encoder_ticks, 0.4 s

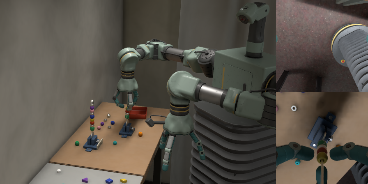R joints 56 84 -53 124 -129 116 44, 339 -431 122, 0 0 -100, -71 70 0, 27, tips 0 -22 132, 19 11 132, -19 11 133. L joints 102 36 -92 101 -117 114 -63, 495 169 202, 0 0 -100, 0 -100 0, 142, tips 0 82 147, 71 -41 147, -71 -41 147. Torso joints 331. Base. Camera 1225 1135 844, -49 -81 -34, -86 51 2
2689,3009,1448,3458,575,3372,2551,27,0,-22,132,19,11,132,-19,11,133,3208,2461,1004,3196,712,3349,1331,142,0,82,147,71,-41,147,-71,-41,147,331,0,0,2048

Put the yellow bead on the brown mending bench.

2676,3010,1444,3458,577,3350,2562,26,0,-20,132,17,10,133,-17,10,133,3208,2461,1004,3196,712,3349,1331,142,0,82,147,71,-41,147,-71,-41,147,331,0,0,2048
